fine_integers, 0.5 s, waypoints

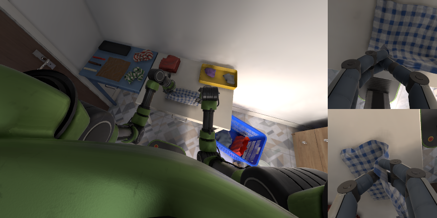R 523 -107 904, 7 10 -99, -97 22 -5, 0, tips 0 -2 144, 12 2 146, -12 3 147. L 521 117 904, 20 0 -98, 14 -99 3, 0, tips 0 4 144, 12 0 146, -12 -3 146. Base. Camera 88 18 1610, 37 12 -92, 31 -95 0
52336,-10682,90384,-18899,23551,559,0,0,-235,14445,1151,247,14628,-1152,320,14702,52120,11718,90432,31049,2236,3120,0,0,403,14421,1151,-4,14639,-1152,-263,14600,0,0,0

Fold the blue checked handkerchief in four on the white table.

55974,-10550,87884,-19793,24016,1396,9,0,2660,12459,1151,-2172,13174,-1152,-2178,13234,55283,11696,87932,31071,2179,3005,28,0,-2402,12531,1152,2387,13140,-1152,2076,13203,46,1,-1
